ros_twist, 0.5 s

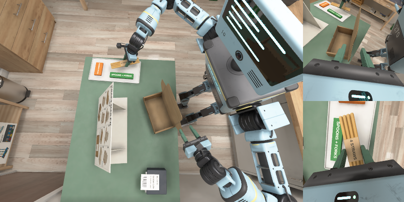R 583 -336 922, 43 0 -90, 3 -100 1, 44. L 373 210 1092, 6 -84 -55, -100 -8 2, 44. Base. Camera 586 209 1770, -12 -26 -96, -97 25 5

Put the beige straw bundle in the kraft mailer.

right_twist: {linear: {x: -0.034, y: 0.155, z: 0.037}, angular: {x: -0.02, y: 0.01, z: 0.70}}
right_gripper: {position: 0.042}
left_twist: {linear: {x: 0.000, y: 0.000, z: 0.000}, angular: {x: 0.00, y: 0.00, z: 0.00}}
left_gripper: {position: 0.044}
cmd_vel: {linear: {x: 0.000, y: 0.000}, angular: {z: 0.000}}
